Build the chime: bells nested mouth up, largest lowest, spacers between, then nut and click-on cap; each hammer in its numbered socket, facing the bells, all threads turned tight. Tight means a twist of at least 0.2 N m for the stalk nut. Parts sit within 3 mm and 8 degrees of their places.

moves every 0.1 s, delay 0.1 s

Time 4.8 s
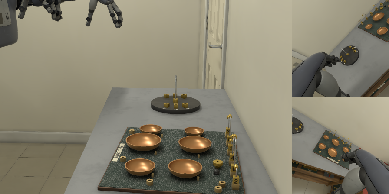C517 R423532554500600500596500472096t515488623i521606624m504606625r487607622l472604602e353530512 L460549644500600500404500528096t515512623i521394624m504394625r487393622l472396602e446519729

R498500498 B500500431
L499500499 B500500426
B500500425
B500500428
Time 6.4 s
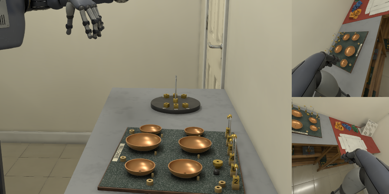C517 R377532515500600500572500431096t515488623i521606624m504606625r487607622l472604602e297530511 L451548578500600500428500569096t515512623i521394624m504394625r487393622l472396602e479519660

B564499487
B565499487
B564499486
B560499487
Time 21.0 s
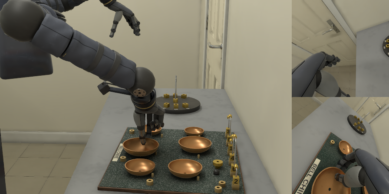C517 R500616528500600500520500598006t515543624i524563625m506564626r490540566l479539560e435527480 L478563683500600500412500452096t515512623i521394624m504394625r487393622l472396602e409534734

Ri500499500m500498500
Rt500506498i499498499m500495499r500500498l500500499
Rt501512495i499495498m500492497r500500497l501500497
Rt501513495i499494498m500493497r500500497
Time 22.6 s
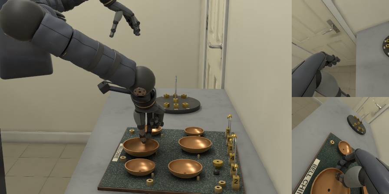C517 R500615528500600500520500598006t515544623i524564625m506565625r491540561l479540555e435527480 L478563683500600500412500452096t515512623i521394624m504394625r487393622l472396602e409534734

R499494500t500472501i500520500m500520500l500500503
R500494500t500469501i500525500m500523501r500500502
R500494500t500471500i500526500m500526500r500500502l500500502
R500494500t500472499i500519500m500521500r500500502l500500502
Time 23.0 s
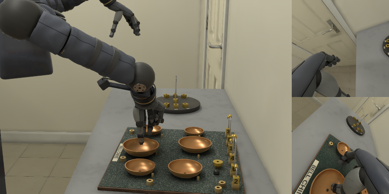C517 R500612528500600500520500598063t515511625i524589626m506589626r491540563l478540557e434526480 L478563683500600500412500452096t515512623i521394624m504394625r487393622l472396602e409534734

R500494499500499500500r500500502
R500495498500498500500i500504499
R500496497t500496500
R499496496500498500500i500503499
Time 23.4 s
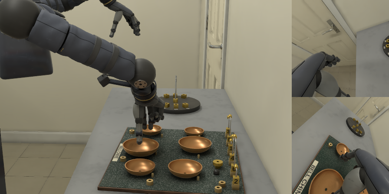C517 R500610527500600500519500598096t515489623i524604625m506606626r491540565l478540559e433526480 L478563683500600500412500452096t515512623i521394624m504394625r487393622l472396602e409534734

R499497496500498500500
R499498496500498500500
R500498496500498500500
R500499496500498500500
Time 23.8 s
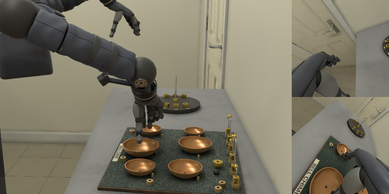C517 R499609525500600500516500599096t515488623i524606624m506606626r491540565l478540559e432526480 L478563683500600500412500452096t515512623i521394624m504394625r487393622l472396602e409534734

R499499496500498500500
R499499496500498500500
R499498496500498500500
R500499496500498500500
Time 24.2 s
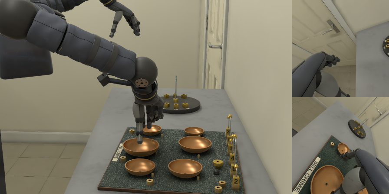C517 R499608524500600500513500599096t515488623i524606624m506606626r491540565l478540559e432526480 L478563683500600500412500452096t515512623i521394624m504394625r487393622l472396602e409534734

R500499496500498500500
R500499496500498500500
R499498496500498500500
R499498496500498500500
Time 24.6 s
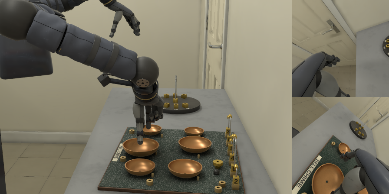C517 R499608522500600500510500600096t515488623i524606624m506606626r491540565l478540559e432526480 L478563683500600500412500452096t515512623i521394624m504394625r487393622l472396602e409534734

R499498496500498500500
R500499496500498500500
R500499496500498500500
R500499496500498500500
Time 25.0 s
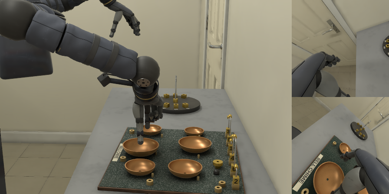C517 R499607520500600500507500600096t515488623i524606624m506606626r491540565l478540559e431526480 L478563683500600500412500452096t515512623i521394624m504394625r487393622l472396602e409534734

R499498496500498500500
R499498497500498500500
hold
hold
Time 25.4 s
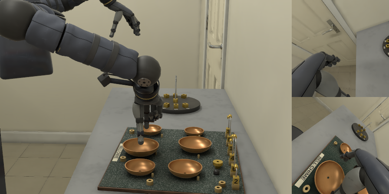C517 R499606519500600500504500600096t515488623i524606624m506606626r491540565l478540559e431526480 L478563683500600500412500452096t515512623i521394624m504394625r487393622l472396602e409534734

R499508500
R497515500
R497517499
R498516499
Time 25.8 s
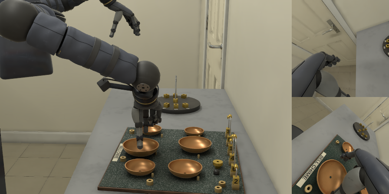C517 R498610519500600500504500600096t515488623i524606624m506606626r491540565l478540559e432527479 L478563683500600500412500452096t515512623i521394624m504394625r487393622l472396602e409534734

R499513500
R500509501
R500505501
R500502500
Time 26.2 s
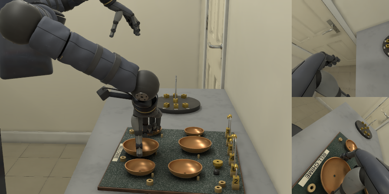C517 R498615519500600500504500600096t515488623i524606624m506606626r491540565l478540559e434528479 L478563683500600500412500452096t515512623i521394624m504394625r487393622l472396602e409534734

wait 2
Rt500506502i500496501m500496500
Ri500495501
Rt500505501i500498501m500496500
Rt500501500m500495500
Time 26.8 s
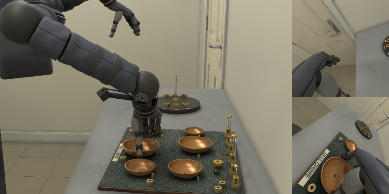C517 R498616519500600500504500600096t515490624i524604625m506603625r491540565l478540559e434529479 L478563683500600500412500452096t515512623i521394624m504394625r487393622l472396602e409534734

Rt500503501i500495501m500499500
Rt500508502i499491502m500498500r499501499l501500499
Rt500515503i499490502m500496500r500500497l501500497
Rt501517503m500495500r500500497
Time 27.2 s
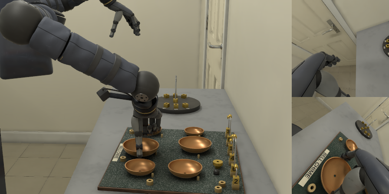C517 R498616519500600500504500600096t515491624i524602625m506600625r490540565l479540559e434529479 L478563683500600500412500452096t515512623i521394624m504394625r487393622l472396602e409534734

Rt501517503i499489502m500494500r500500497l501500498
Rr500500497l500500498
Rl500500498
Rr500500497l500500498
hold
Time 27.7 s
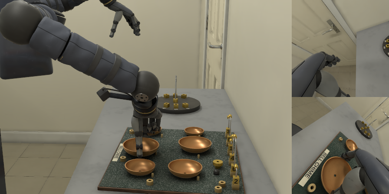C517 R498616519500600500504500600093t515493624i524602625m506598625r490540560l479540554e434528479 L478563683500600500412500452096t515512623i521394624m504394625r487393622l472396602e409534734

R500498500r500501498l500501498
R500489503
R502479508
R507478524500501500500r499501499l500501498
R511481541500502500500
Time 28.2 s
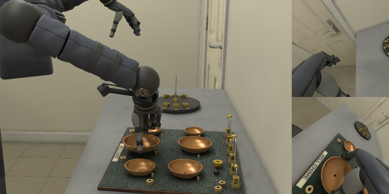C517 R498612520500600500504500600093t515493624i524602625m506598625r491541558l479541552e433527479 L478563682500600500412500452096t515512623i521394624m504394625r487393622l472396602e409534734

R515483551500503500500
R516484553500503500500r500501499
R515485553500503500500
R514485552500503500500
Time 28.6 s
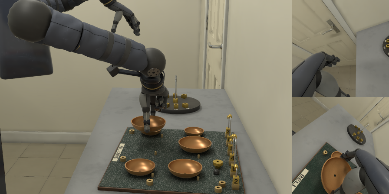C517 R504604539500600500508500600093t515492624i524602625m506598625r490542557l478542551e441527480 L478563683500600500412500452096t515512623i521394624m504394625r487393622l472396602e409534734

R515485552501503500500
R515485552501503500500
R515485552500503500500
R515485552500503500500
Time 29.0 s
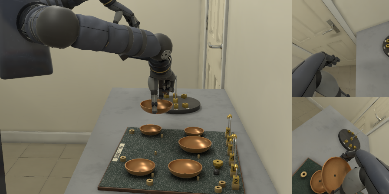C517 R510599562500600500512500599093t515492624i524602625m506598625r490542556l478542551e455532484 L478563683500600500412500452096t515512623i521394624m504394625r487393622l472396602e409534734

R515484553501503500500
R515484552501503499500
R515484552500503499500
R515485552500503500500e543516535
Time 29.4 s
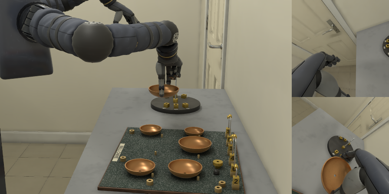C517 R516592584500600500516500599093t515492624i524602625m506598625r490542556l478542551e473542493 L478563683500600500412500452096t515512623i521394624m504394625r487393622l472396602e409534734

R515485553500503500500
R515486552500503499500
R515489552
R514493551501501499500
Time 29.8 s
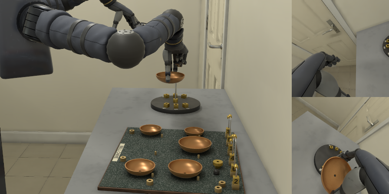C517 R522587606500600499520501598093t515492624i524602625m506598625r490542556l478542551e491548510 L478563683500600500412500452096t515512623i521394624m504394625r487393622l472396602e409533734

R512498544501501500500
R510501536
R508503528
R506502523
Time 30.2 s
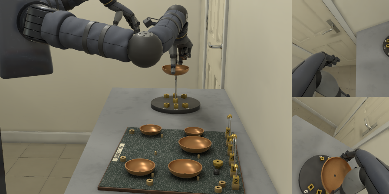C517 R528585626499600500521500598093t515492624i524602625m506598625r490542556l478542551e501551527 L478563683500600500412500452096t515512623i521394624m504394625r487393622l472396602e409533734

R503501513
hold
hold
hold
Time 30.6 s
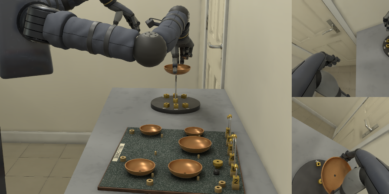C517 R529587632500600500521500598093t515492624i524602625m506598625r490542556l478542551e503552533 L478563683500600500412500452096t515512623i521394624m504394625r487393622l472396602e409533734

hold
R498501499
R496503498e499497496
R497504498
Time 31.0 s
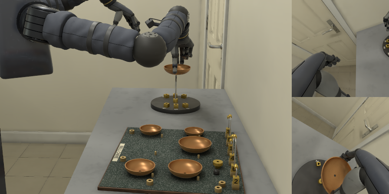C517 R529587632500600500521500598093t515492624i524602625m506598625r490542556l478542551e503553533 L478563683500600500412500452096t515512623i521394624m504394625r487393622l472396602e409534734

R499504498
R500503499
hold
hold
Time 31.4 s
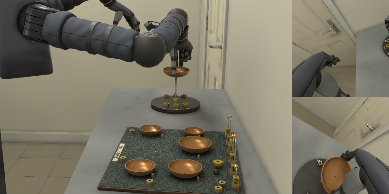C517 R528589631500600500521500598093t515492624i524602625m506598625r490542556l478542551e503552532 L478563683500600500412500452096t515512623i521394624m504394625r487393622l472396602e409534734

R499499500t500515503i500489502m500495501r500501499
R499501500
R499509500
R500519500
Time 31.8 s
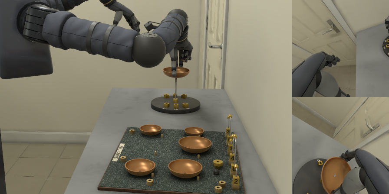C517 R528589631500600500521500598093t514492624i524601625m506598626r490543556l478542551e503553532 L478563683500600500412500452096t515512623i521394624m504394625r487393622l472396602e409534734

R500526500
R500529500
R499530500
R499528500
